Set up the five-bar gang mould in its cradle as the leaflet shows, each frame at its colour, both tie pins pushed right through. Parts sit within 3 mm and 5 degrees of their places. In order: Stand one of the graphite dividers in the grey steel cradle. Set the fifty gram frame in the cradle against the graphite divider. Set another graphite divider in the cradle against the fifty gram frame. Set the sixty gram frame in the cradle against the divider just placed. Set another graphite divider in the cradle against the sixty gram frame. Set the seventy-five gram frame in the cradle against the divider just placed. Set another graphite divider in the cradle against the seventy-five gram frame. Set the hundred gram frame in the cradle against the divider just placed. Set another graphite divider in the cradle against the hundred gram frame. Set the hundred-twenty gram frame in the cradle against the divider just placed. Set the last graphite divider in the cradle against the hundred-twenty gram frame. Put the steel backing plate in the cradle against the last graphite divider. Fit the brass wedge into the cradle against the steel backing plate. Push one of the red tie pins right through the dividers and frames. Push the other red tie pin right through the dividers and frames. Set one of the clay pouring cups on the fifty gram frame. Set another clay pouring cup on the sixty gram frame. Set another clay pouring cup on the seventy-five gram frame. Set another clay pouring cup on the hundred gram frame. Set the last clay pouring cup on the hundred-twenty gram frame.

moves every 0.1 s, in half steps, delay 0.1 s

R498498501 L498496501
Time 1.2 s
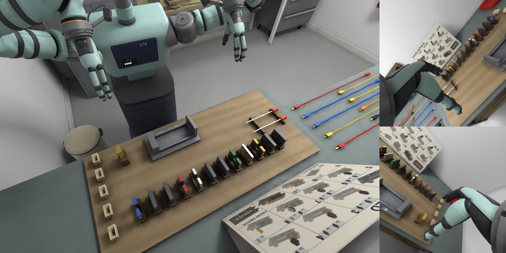C554 R442583347500600500536500407081t513490603i518589604m503590605e361557360 L533588394500600500464500593081t513510603i518411604m503410605e564577470

B502501506
B507504520
L501500502 B512507533
B513508535
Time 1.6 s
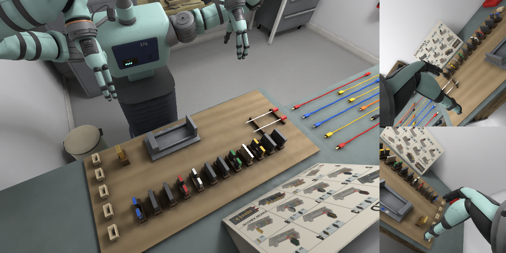C554 R447582346500600500540500408081t513490603i518589604m503590605e365557357 L536588397500600500460500592081t513510603i518411604m503410605e564577473

B509506525
hold
R487492509
hold
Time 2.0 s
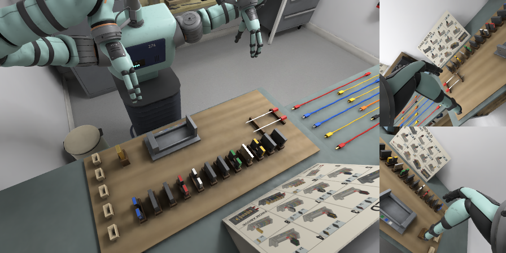C554 R460583344499600500545500411081t513490603i518589604m503590605e376557350 L546589401499600500455499589081t513510603i518411604m503410605e567577481

hold
hold
hold
hold
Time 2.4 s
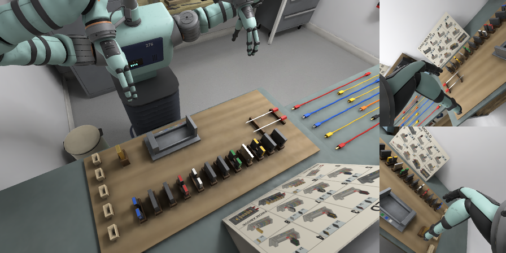C554 R458583345500600500545500411081t513490603i518589604m503590605e376557350 L544588401500600500455500589081t513510603i518411604m503410605e567577480

hold
hold
hold
hold
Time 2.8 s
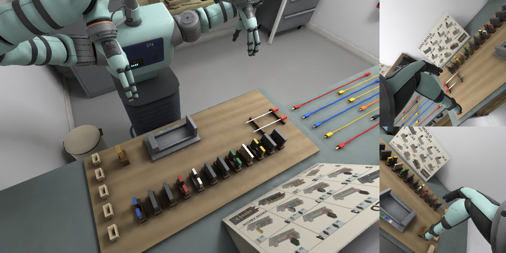C554 R458582345500600500545500411081t513490603i518589604m503590605e376557350 L544588401500600500455500589081t513510603i518411604m503410605e567577480

Li499500500m500510501
Li497500500m500537490
Li496500500m501550470
Li496500500m502540461
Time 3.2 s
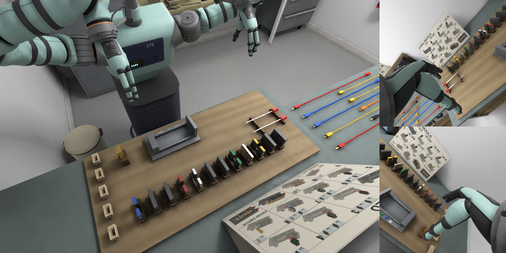C554 R458583345500600500545500411081t513490603i518589604m503590605e376557350 L544588401500600500455500589076t513510603i516411604m503433603e567577480

Lm502520468
hold
Lm500502494
Lm500500496
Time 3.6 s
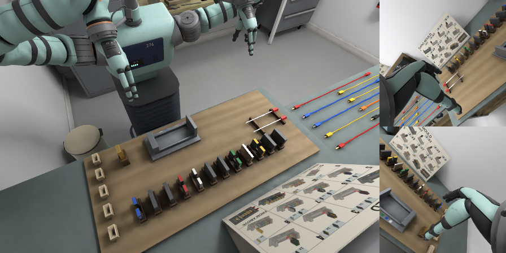C554 R458582345500600500545500411081t513490603i518589604m503590605e376557350 L544588401500600500455500589060t513510603i513412604m505463566e567577480

hold
Ri498500500m500490501
Ri497500500m500463490
Ri496500500m501450470
Ri496500500m502460461
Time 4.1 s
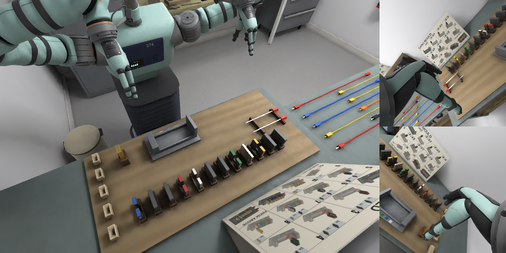C554 R458582345500600500545500411076t513490603i516589604m503567603e376557350 L544588401500600500455500589061t513511603i513412604m505463563e567577480

Ri498500500m502480468
hold
Rm500498494
Rm500500496
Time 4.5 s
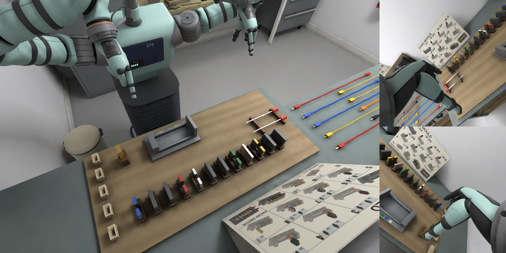C554 R458582345500600500545500411060t513490603i513589604m505537566e376557350 L544588401500600500455500589061t513511603i513412604m505463563e567577480

R502504495t500504501i500495501 L502502495t500495501i500504501
R512518483 L511512481
R524534468t500504501 L522524467
R538552450t500503500 L534538450t500494501i500502500m500500499
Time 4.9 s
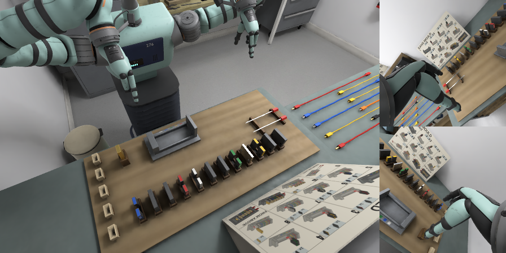C554 R460585342500600500545500411055t513493604i513584605m505537563e377558349 L546590398500600500455500589053t513506604i513418606m505463563e567578479

R544562440 L541546438t500499500i500497499m500501500
R547568437t500501500 L544548432
R546568435 L544550432
R547568437 L544550434
